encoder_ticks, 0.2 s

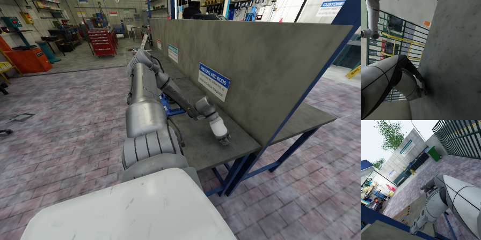R joints 82 45 -26 115 -127 79 -49, 581 37 498, 32 92 -22, 93 -35 -11, 104, tips 9 -10 133, 25 112 135, 7 113 135, -11 113 131. L joints 10 103 -54 114 -11 32 17, 448 405 15, 56 -14 -82, 21 98 -3, 11, tips 15 -29 134, 17 -64 136, 7 -48 73, -11 -44 64. Torso joints 627. Base. Head 71 40. Camera 80 82 535, 24 72 -65, 95 -32 0
2982,2560,1754,3353,602,2943,1494,104,9,-10,133,25,112,135,7,113,135,-11,113,131,2163,3219,1436,3345,1918,2416,2245,11,15,-29,134,17,-64,136,7,-48,73,-11,-44,64,627,0,0,2048,2859,2508

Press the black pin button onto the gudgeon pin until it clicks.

2981,2562,1755,3354,603,2944,1495,104,9,-10,133,25,112,135,7,113,135,-11,113,131,2165,3249,1446,3361,1937,2427,2248,0,16,-42,131,19,-52,132,7,-48,70,-11,-45,61,627,0,0,2048,2858,2508
